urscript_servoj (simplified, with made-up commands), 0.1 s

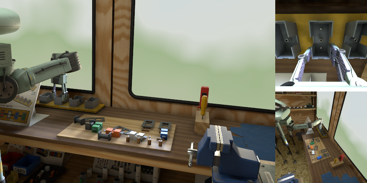R joints 10 102 -100 74 -76 84 45, 781 272 66, 0 0 -100, 29 -96 0, 53. Torso joints 614. Base. Camera -356 -970 529, 84 49 -24, 52 -86 4
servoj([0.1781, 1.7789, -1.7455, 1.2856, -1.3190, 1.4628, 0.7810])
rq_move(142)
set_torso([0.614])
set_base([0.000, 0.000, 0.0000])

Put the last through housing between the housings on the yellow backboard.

servoj([0.1781, 1.7755, -1.7482, 1.2869, -1.3221, 1.4579, 0.7819])
rq_move(161)
